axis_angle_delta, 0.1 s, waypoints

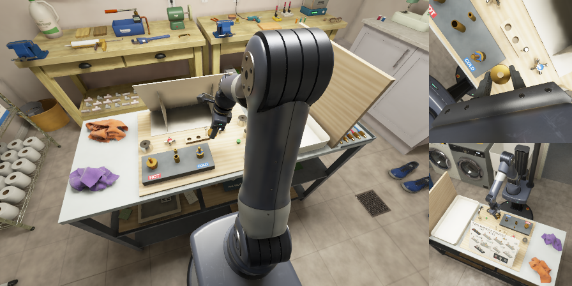R 482 -6 138, 8 26 -96, 95 -32 -1, 40. Base. Head -17 52. Camera 13 131 682, 59 -18 -79, -30 -96 0

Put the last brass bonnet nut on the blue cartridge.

position: -3.2 5.9 -0.4; rotation: 0.45 0.23 -0.86 0.7; gripper: 3.7
base: 0.1 0.0 0.0
head: 0.2 -0.1
